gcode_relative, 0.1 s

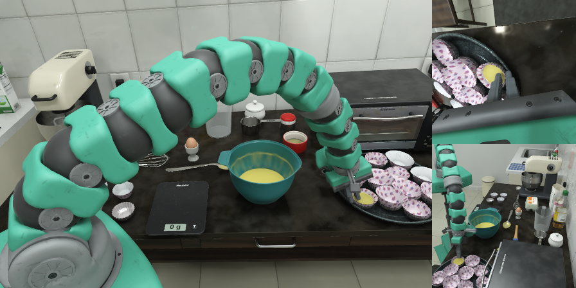R 732 -184 39, 27 -20 -94, -77 54 -34, 10. Camera 18 -420 698, 54 63 -56, 73 -68 -6

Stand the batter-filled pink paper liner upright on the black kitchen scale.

G91 G1 X0.0 Y0.0 Z0.0 A0.0 B0.0 C0.0 S6.8
